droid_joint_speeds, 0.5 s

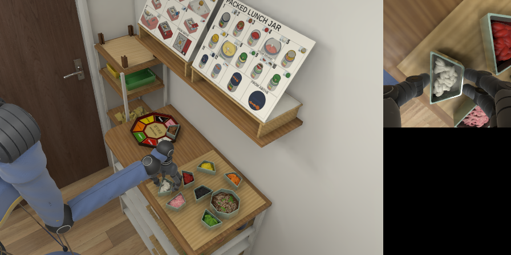R joints 2 -6 31 113 -17 -112 56, 558 -440 51, 1 0 -100, 32 -95 0, 57, tips 0 -41 177, 15 38 178, -15 39 178. Torso joints 931. Base. Camera -258 -966 1369, 65 32 -69, 48 -88 4

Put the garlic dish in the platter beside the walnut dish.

[0.03, -0.03, -0.01, 0.14, -0.03, -0.04, -0.14, 0.74, 0.000, 0.035, -0.009, 0.000, -0.030, -0.004, 0.000, -0.029, -0.005, 0.000, 0.000, 0.000, 0.000]
